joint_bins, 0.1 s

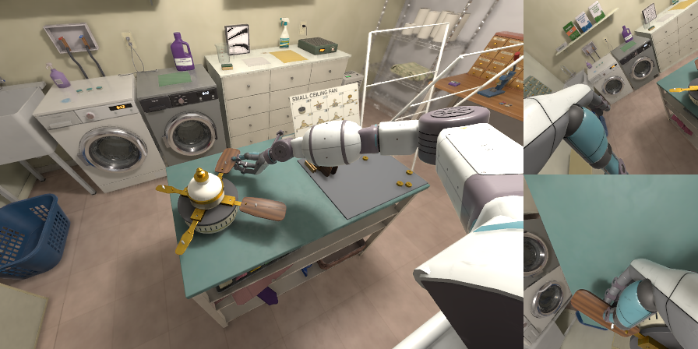R joints 86 56 -100 93 101 -17 148, 787 -206 95, 62 78 -6, 0 -7 -100, 2, tips 21 46 154, 34 69 155, 10 68 155. L joints 13 84 46 125 90 -98 31, 454 477 558, 0 0 -100, -100 0 0, 119, tips 21 14 152, 30 -130 154, 6 -130 154. Torso joints 529. Base. Head -25 46. Camera 150 -34 686, 63 -29 -72, -42 -91 0

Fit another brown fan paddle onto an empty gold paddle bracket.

127 130 129 129 129 128 126 3 128 128 128 128 128 128 128 128 128 128 128 128 128 128 128 128 255 128 128 128 128 128 128 128 128 128 128 128 128 128 128 128
